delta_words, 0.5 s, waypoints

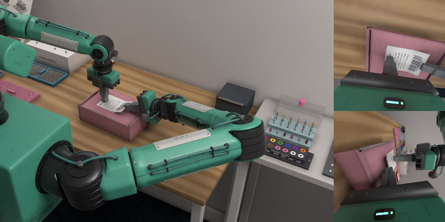R -104 906 1194, -80 35 49, -30 -94 18, 0. L -194 911 1245, 0 100 0, 86 0 -51, 0. Base. Camera 993, 2 61 79, 100 -4 0

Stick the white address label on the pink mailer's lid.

R right 0 tipaway 0 L right 22 up 9 near 14 tipaway 0 open 1 B500500500
